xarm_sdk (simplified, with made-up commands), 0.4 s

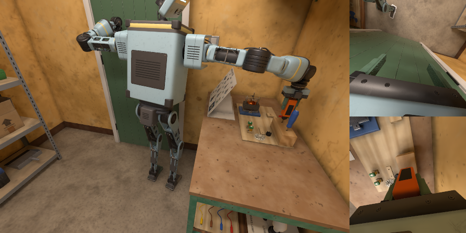R 83 -787 178, 0 0 -100, 21 -98 0, 42. L 191 515 368, 1 0 -100, -26 96 0, 110. Base. Camera -931 -560 602, 77 37 -52, 45 -90 1
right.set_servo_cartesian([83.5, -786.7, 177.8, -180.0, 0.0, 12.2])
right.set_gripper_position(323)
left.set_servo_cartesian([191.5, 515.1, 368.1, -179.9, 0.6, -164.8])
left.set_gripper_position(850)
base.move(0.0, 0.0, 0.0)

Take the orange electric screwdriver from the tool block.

right.set_servo_cartesian([83.7, -787.0, 229.3, -180.0, 0.0, 12.3])
right.set_gripper_position(246)
left.set_servo_cartesian([191.4, 515.3, 368.1, -179.9, 0.6, -164.8])
base.move(-0.1, -0.1, 0.0)
